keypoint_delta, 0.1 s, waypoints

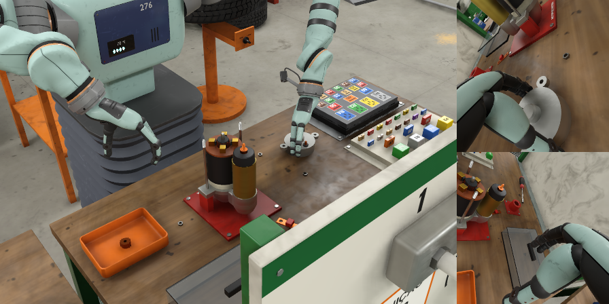R -186 542 727, 0 100 0, 98 0 -20, 74, tips 13 -4 105, 17 82 105, 3 83 105. L 150 774 1073, 0 100 0, 29 0 96, 81, tips 13 10 103, 17 -90 104, 3 -89 105. Base. Camera 795, -2 60 80, 100 3 0

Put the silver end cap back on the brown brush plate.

R500501500495499500504499499t500499500i501501500m500500500 L500500500500500500500500500t500495501i500505501m500502500 B500500500
